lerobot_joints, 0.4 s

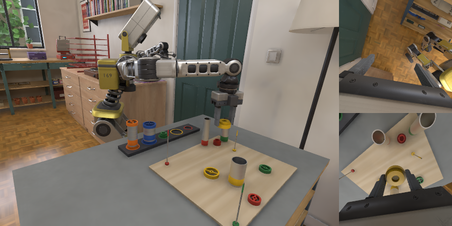R joints 110 71 -108 68 -85 93 73, 445 -539 160, 0 -1 -100, 97 22 0, 52. L joints 101 86 -74 133 -70 99 3, 299 295 226, 11 -13 -99, -74 -68 0, 110. Torso joints 313. Base. Camera 145 -1204 427, 12 94 -32, 99 -11 4
{"right_j1.pos": 110.3, "right_j2.pos": 71.2, "right_j3.pos": -108.3, "right_j4.pos": 68.0, "right_j5.pos": -84.7, "right_j6.pos": 93.0, "right_j7.pos": 73.0, "right_grip.pos": 48, "left_j1.pos": 101.5, "left_j2.pos": 85.8, "left_j3.pos": -73.8, "left_j4.pos": 132.7, "left_j5.pos": -70.1, "left_j6.pos": 99.4, "left_j7.pos": 3.0, "left_grip.pos": 100, "t1.pos": 312.8, "forward.pos": 0.0, "left.pos": 0.0, "turn_left.pos": 0.0}

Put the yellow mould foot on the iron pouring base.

{"right_j1.pos": 113.6, "right_j2.pos": 77.5, "right_j3.pos": -106.0, "right_j4.pos": 86.5, "right_j5.pos": -85.7, "right_j6.pos": 97.7, "right_j7.pos": 76.6, "right_grip.pos": 39, "left_j1.pos": 101.5, "left_j2.pos": 85.8, "left_j3.pos": -73.8, "left_j4.pos": 132.7, "left_j5.pos": -70.1, "left_j6.pos": 99.4, "left_j7.pos": 2.9, "left_grip.pos": 100, "t1.pos": 312.8, "forward.pos": 0.0, "left.pos": 0.0, "turn_left.pos": 0.0}
